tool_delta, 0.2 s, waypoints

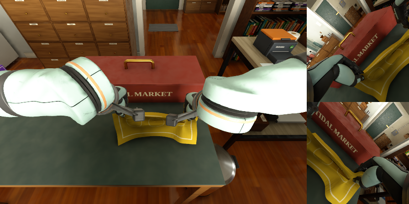R 100 327 231, 0 100 0, 5 0 100, 0, tips 10 38 102, 19 44 104, 3 48 105. L -85 309 235, 0 100 0, -3 0 -100, 0, tips 13 -36 103, 18 -45 105, 4 -44 104. Base. Head 0 28. Camera 402, 0 75 67, 100 0 0

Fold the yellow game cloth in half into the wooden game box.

R500512480500500499500t506525486i498483491m501491496 L500490476501500502500t505473484i497519490m501508496 B500499500
